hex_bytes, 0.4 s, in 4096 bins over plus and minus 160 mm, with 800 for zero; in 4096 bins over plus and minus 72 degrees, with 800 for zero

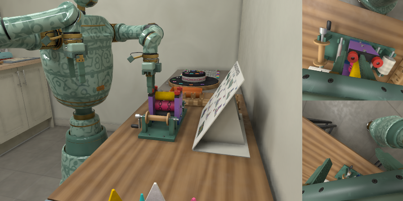R -274 164 828, 0 100 0, -55 0 84, 110. L -7 255 977, -1 100 0, 25 0 97, 33. Base. Camera 424, -1 30 95, 100 3 0

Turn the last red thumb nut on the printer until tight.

8008008008008008000007FE8008037FE801864D15800800800
